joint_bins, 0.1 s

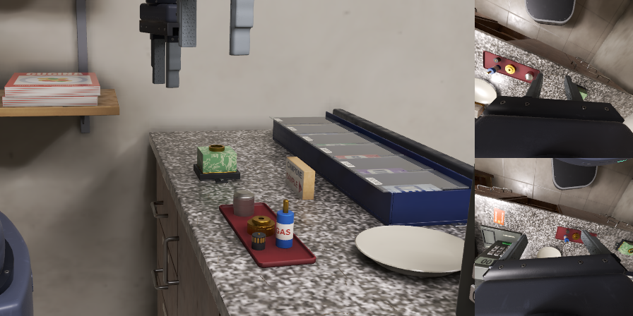R joints 5 -2 18 93 -19 93 13, 353 -248 308, 0 0 -100, 0 100 0, 110. L joints -30 26 -1 85 -17 80 34, 442 65 225, -1 0 -100, 0 100 0, 43. Torso joints 524. Camera 10 -859 348, 51 82 -25, 85 -52 3

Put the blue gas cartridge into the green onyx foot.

129 123 126 131 129 128 125 255 123 139 129 119 129 128 134 83 128
